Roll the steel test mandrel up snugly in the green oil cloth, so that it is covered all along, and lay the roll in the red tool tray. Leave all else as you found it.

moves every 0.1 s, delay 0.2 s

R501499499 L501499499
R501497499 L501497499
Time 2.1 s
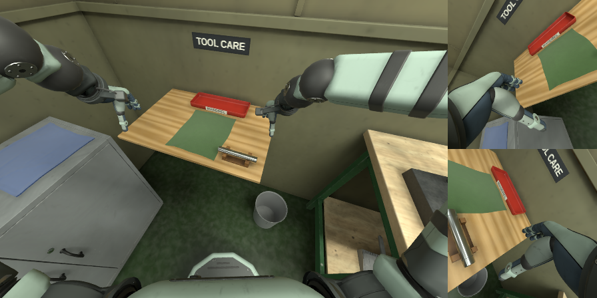C549 R540589352500600500497500600080t513490603i518589604m503590605r489590602e580517275 L434573342500600499503499400080t513510603i518411604m503411605r489410602e399528261

R501491499e499492502 L500491499e501491501
R500482499e499483502 L500482498e500483501
R500476498e499478501 L501476498e501478501
R501474498e499479500 L501474498e502478501
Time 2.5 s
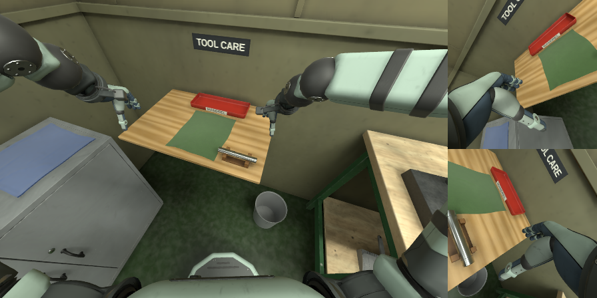C549 R540589352500600500497500600080t513490603i518589604m503590605r489590602e580517274 L434573341500600499503499400080t513510603i518411604m503411605r489410602e399527261

R501476499e499480500 L501475499e502478501
R500479499e499481502 L501479499e501480502
R500480499e499480502 L500480499e500480502
R501481499e499480502 L500480499e500480502
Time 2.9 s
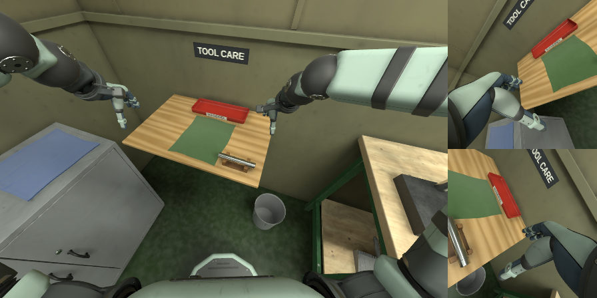C549 R540587353500600500497500600080t513490603i518589604m503590605r489590602e580516274 L434571342500600499503499400080t513510603i518411604m503411605r489410602e400527261

R501484498e500481503 L500484499e499481502
R500490498e500488504 L501491498e499488502
R500497499
hold
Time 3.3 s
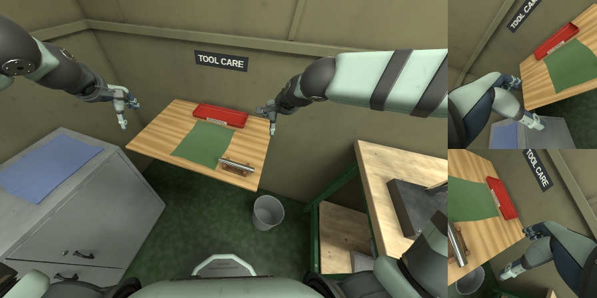C549 R540589352500600500497500600080t513490603i518589604m503590605r489590602e580517274 L433573342500600499503499400080t513510603i518411604m503411605r489410602e399528261

hold
hold
hold
R501499498 B502503498
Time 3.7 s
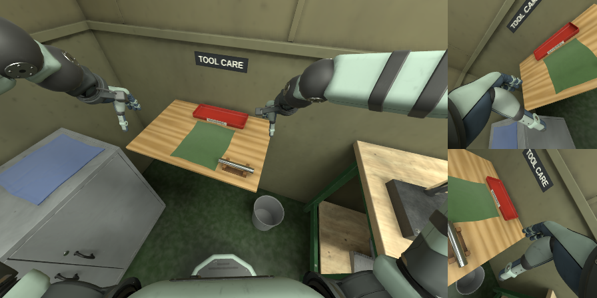C549 R540589352500600499497500600080t513490603i518589604m503590605r489590602e580517275 L434573341500600499503499400080t513510603i518411604m503411605r489410602e399528261

B505510493
B510519487
B516527481
B521535475
